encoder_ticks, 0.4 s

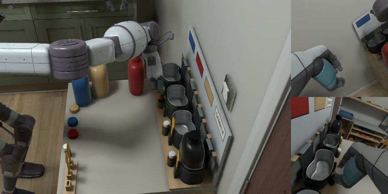R joints 125 9 -111 74 -104 102 -21, 856 -20 126, 24 -1 -97, -4 -100 0, 9, tips 22 36 153, 24 76 155, 9 55 79. L joints 122 85 -83 131 59 -71 57, 630 388 283, 15 2 -99, -98 -11 -15, 23, tips 21 -36 153, 29 -80 155, 5 -80 155. Torso joints 417. Base. Camera 817 -1060 1102, -2 71 -70, 100 4 1
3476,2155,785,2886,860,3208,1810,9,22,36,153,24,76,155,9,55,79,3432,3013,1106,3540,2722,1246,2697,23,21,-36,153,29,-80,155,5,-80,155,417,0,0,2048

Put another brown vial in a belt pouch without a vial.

3472,2153,786,2880,857,3208,1809,0,23,47,150,25,66,152,9,56,79,3433,3013,1107,3540,2724,1246,2696,23,21,-36,153,29,-81,155,5,-80,155,416,0,0,2048
